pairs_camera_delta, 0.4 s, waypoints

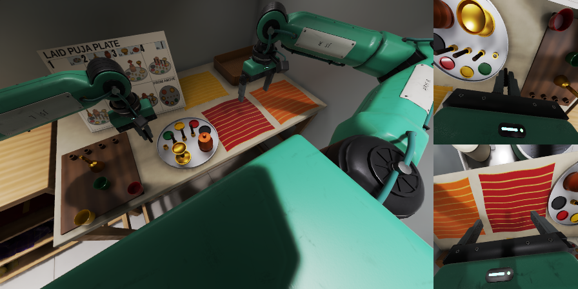R 140 -196 544, 0 54 84, -85 44 -29, 110. L -240 -33 499, 0 54 84, -85 44 -28, 9. Base. Head -32 57. Camera 1259, 0 -54 -84

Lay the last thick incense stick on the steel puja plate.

R: position x=+0 y=+0 z=+0 | L: position x=+38 y=+11 z=+16 rotation rx=+0.1 ry=+0.2 rz=-0.1 grip=-2 | base forward=+0 left=+0 turn_left=+0.0
